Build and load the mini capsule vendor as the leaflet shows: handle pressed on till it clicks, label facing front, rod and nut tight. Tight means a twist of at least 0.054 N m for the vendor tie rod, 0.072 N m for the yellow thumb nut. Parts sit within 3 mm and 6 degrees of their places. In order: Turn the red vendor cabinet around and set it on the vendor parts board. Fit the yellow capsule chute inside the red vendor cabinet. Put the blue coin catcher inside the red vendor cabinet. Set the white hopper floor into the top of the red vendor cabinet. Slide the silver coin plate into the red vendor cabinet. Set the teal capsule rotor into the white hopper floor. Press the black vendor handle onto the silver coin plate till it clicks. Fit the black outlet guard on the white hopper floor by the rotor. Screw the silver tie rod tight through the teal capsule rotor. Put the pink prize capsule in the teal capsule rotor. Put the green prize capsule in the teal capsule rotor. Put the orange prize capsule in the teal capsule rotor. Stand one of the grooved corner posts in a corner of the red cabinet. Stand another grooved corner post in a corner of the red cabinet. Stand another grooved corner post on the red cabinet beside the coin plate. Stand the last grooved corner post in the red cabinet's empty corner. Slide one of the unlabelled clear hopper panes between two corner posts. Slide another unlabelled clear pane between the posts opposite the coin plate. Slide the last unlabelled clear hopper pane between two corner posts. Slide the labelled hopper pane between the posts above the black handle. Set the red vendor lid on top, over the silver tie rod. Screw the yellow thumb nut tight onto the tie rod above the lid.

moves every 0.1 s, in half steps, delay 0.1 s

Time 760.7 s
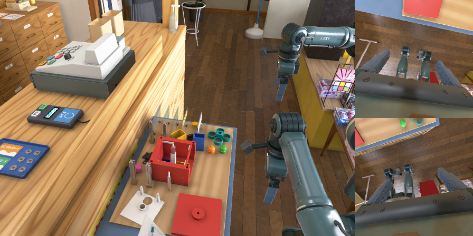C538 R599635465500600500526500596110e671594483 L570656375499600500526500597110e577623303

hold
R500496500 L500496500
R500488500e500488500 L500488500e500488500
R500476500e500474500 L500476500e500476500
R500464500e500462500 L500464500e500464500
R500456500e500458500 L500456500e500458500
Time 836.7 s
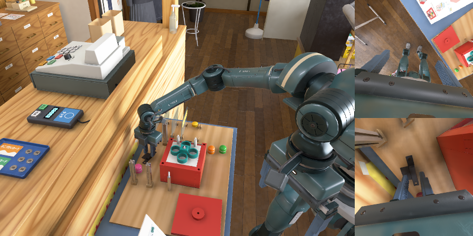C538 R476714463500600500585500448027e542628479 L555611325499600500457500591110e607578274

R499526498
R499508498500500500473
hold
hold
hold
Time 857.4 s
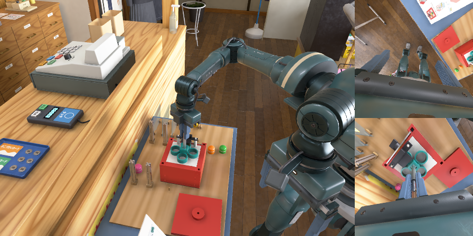C538 R513672444500600499561499420011e561609501 L556611325499600500457500590110e607578274

R499500502501610498500
R499500502501610498500
R499500502499612498500
R499500504499608498500
R501500502500608500500
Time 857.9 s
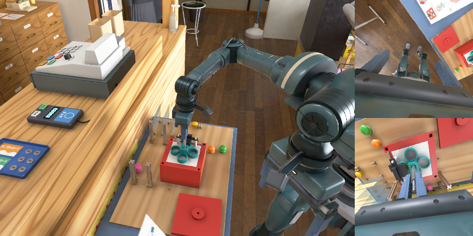C538 R513672444500600500464500407011e560610501 L555611325499600500457500590110e607578274

R501500502502610499500
R501500502501612498500
R501500502502610499500
R501500502502610499500e499492502
R501500502502598499500
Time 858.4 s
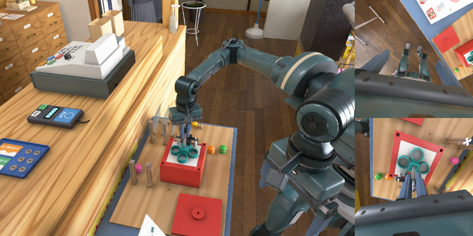C538 R513672444501600501402501480011e560610501 L555611325499600500457500590110e607578274

R501500502502576499500
R501500502502548499500
R501500502502522499500
R501500502500506500515
R501500502500500500509
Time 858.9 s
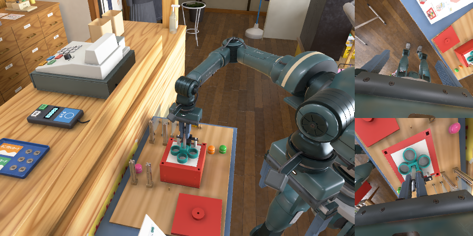C538 R513672444501600500407501538011e560609501 L555611325499600500457500590110e607578274

hold
hold
R500500500501488498500
R500500500500466500500
R498500499500440500500
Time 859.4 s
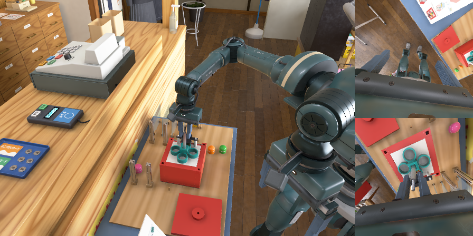C538 R513672445502600501406501535020e560609501 L555611325499600500457500590110e607578274

R498500501500414500500
R498502501500400500500
R500502500498394501500
R499500498498392501500
R498498499500394500500
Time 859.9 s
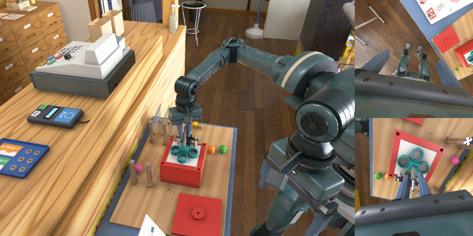C538 R513673445501600500408501460020e560609501 L555611325499600500457500590110e607578274

R498500499500394500500
R499500498498394501500
R499500498498392501500
R500500500498394501500
R500500500500394500500
